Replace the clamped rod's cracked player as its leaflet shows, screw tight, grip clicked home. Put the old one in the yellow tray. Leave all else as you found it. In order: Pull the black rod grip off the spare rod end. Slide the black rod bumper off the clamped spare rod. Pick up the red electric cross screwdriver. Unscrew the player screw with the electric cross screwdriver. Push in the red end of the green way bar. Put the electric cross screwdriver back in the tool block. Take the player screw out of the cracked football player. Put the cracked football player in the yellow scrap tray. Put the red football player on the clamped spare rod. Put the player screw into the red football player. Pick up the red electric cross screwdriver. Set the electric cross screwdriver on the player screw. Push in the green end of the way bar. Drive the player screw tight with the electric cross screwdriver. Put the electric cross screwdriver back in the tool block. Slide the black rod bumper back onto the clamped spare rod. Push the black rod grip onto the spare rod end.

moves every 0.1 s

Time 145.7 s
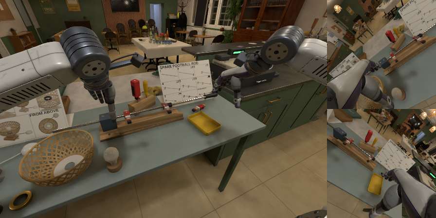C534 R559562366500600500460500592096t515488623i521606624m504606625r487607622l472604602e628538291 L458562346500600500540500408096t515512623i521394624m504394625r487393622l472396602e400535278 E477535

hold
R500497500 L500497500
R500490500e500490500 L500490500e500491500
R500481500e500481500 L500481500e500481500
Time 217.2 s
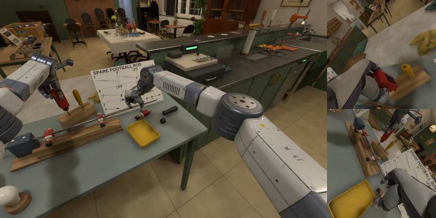C538 R466602386504600509408500540030t515516624i515577625m507544574r490541566l479539559e547556318 L363597402501600500584499446035t515479624i522428625m505428625r488435622l473433609e399554306 E502538

L501512500
hold
L500500499
hold
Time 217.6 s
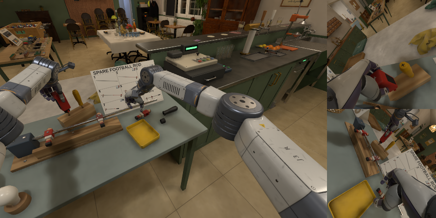C538 R466602386504600509408500540030t515516624i515577625m507544574r490541566l479539559e547556318 L363599402501600500584499446035t515479624i522428625m505428625r488435622l473433609e399555306 E502538

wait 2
Lt502479495i499514497m500508498
Lt501500500i500501500m500501500
Lt500502500i500498500m500498500r500498500l500498500
Lt500503500i500496500m500496500r500495500l500495500
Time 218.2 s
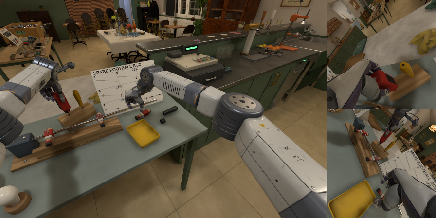C538 R466602386504600509408500540030t515516624i515577625m507544574r490541566l479539559e547556318 L363599402501600500584499446040t516482625i522426626m505426626r488434622l473432609e399555306 E502538

Lt500510499i500490499m500490499r500487500l500484500
Lt500517499i500482499m500483499r500480500l500481500
L500501500t500513500i500488500m500488500r500485500l501486500
Lt499505500r500489500
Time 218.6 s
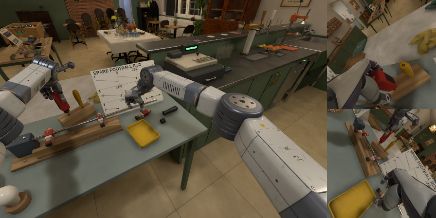C538 R466602386504600509408500540030t515516624i515577625m507544574r490541566l479539559e547556318 L363599402501600500584499446069t516496624i522411625m505412625r488416622l472412610e398555306 E502538

Lm499500500l500497499
Li499501500
Lt500499500
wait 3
L500495500
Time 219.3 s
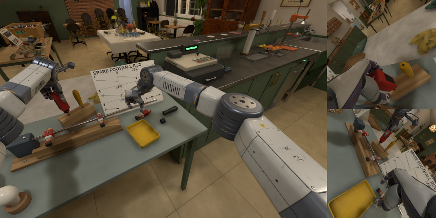C538 R466602386504600509408500540030t515516624i515577625m507544574r490541566l479539559e547556318 L363599402501600500584499446068t515495624i521411625m504411625r488412622l473412609e399555306 E502538

L500487500
Re501500500 L502477499500501500500e497486498
L505469498500502502500
L509468496500505504500
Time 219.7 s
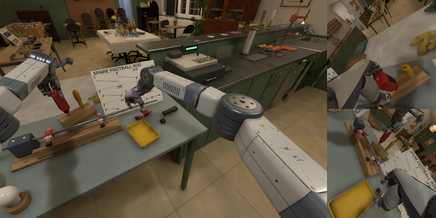C538 R466603386504600509408500540030t515516624i515577625m507544574r490541566l479539559e547556318 L363594402501600500584499446068t515495624i521411625m504411625r488412622l473412609e398552306 E502538

L515474493500508507500
L521484490500511510500
L527494487500513512500
L531500485499515514500
